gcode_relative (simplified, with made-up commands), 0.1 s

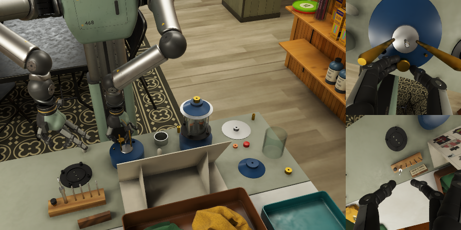R 563 -240 310, 0 -1 -100, 35 94 -1, 32, tips 0 -26 145, 23 103 129, 0 24 146, -23 103 129. L 343 -16 81, 0 -1 -100, 26 -97 1, 30, tips 0 23 145, 23 -16 146, 0 -24 146, -23 -89 140. Base. Camera 1524 -75 1146, -75 19 -63, 26 96 -2

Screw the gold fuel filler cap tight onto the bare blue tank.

T1 G91 G1 X0.0 Y0.0 Z0.0 A0.0 B0.0 C0.0 S31.7
T2 G91 G1 X0.2 Y0.4 Z-0.2 A0.2 B0.1 C2.5 S37.0
T2 M100 (thumb) 0.0 -1.0 0.0
T2 M100 (middle) 0.0 1.4 0.1
T2 M100 (ring) 0.0 -3.4 -3.2
